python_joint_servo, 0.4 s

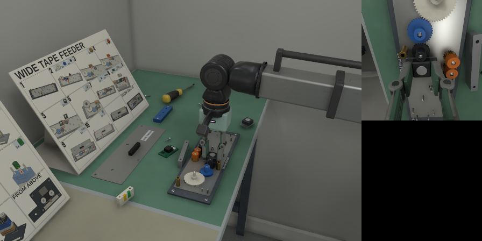R joints 4 91 118 127 0 -91 -93, 756 -43 41, 1 0 -100, 100 -1 1, 27. Torso joints 580. Base. Camera 578 673 561, 30 -81 -50, -94 -35 0
arm.servo_j([0.063, 1.596, 0.118, 0.127, 0.005, -1.589, -1.622])
arm.gripper.move(0.027)
torso.move(0.580)
base.move(0.000, 0.000, 0.000)

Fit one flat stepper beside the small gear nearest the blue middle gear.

arm.servo_j([0.063, 1.597, 0.118, 0.127, 0.005, -1.590, -1.622])
arm.gripper.move(0.042)
